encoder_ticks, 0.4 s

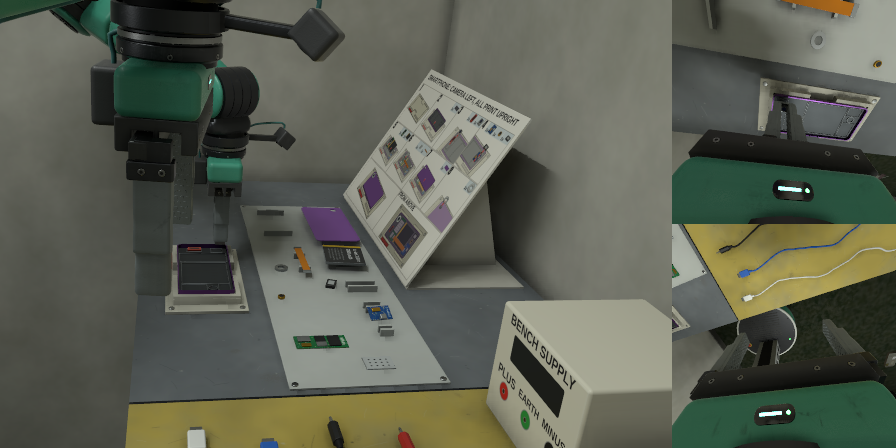R joints 54 56 -64 128 -108 98 -114, 437 -245 263, 0 0 -100, 0 -100 0, 110. L joints 26 55 -58 109 52 -78 54, 443 313 48, 0 -1 -100, 12 -99 1, 9. Torso joints 801. Base. Camera 496 -703 451, 11 93 -35, 99 -8 10
2666,2689,1322,3506,822,3162,752,110,2346,2678,1387,3288,2635,1164,2667,9,801,0,0,2048

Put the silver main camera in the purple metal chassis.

2666,2689,1322,3507,821,3162,752,110,2336,2683,1386,3284,2630,1177,2667,9,801,0,0,2048
